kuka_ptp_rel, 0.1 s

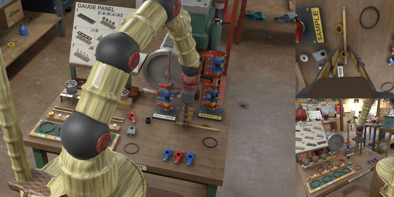R joints 10 41 21 86 0 31 71, 645 -110 808, 0 0 -100, -99 -15 0, 44. Torso joints 251. Camera -550 -412 1806, 75 31 -59, 39 -92 2

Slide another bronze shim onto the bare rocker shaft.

PTP_REL {A1 -0.01, A2 0.22, A3 -0.07, A4 -0.21, A5 -0.01, A6 0.17, A7 0.02}
GRIP(17.3)
